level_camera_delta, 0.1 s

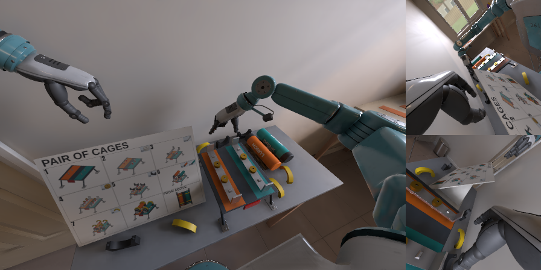R 84 374 419, -2 98 18, -99 0 -10, 64, tips 15 -8 124, 15 100 126, 6 43 74. L -267 196 276, 0 100 0, -92 0 -38, 19, tips 16 -22 124, 16 -70 125, 7 -43 74. Base. Head -21 43. Camera 1329, 0 69 73, 100 0 0

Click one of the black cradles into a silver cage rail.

R506522530505482501499t500500500i500502500m500500500 L500500500500500500501t500500500i500500500m500500500 B500500500
